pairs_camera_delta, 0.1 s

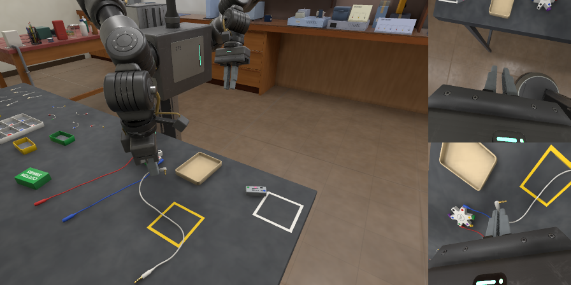R -144 63 588, 4 75 66, 22 64 -74, 3. L 52 -192 831, -9 99 7, -83 -11 54, 13. Camera 440, 0 -84 -54

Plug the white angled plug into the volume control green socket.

R: position x=+20 y=-27 z=+26 rotation rx=+3.5 ry=+4.0 rz=+2.9 grip=-3 | L: position x=-13 y=+17 z=-17 rotation rx=-5.4 ry=-24.1 rz=+1.3
